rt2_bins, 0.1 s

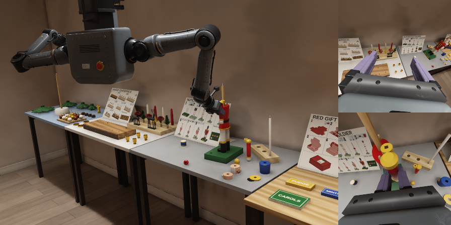R 341 -513 1072, 78 -19 -60, -24 -97 0, 22. L 385 452 1428, 69 -55 -48, -62 -78 0, 94. Base. Camera -1369 -1187 1532, 84 49 -23, 49 -87 -7

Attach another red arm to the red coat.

0 131 132 126 129 126 126 255 128 128 128 128 128 128 0 128 128 128
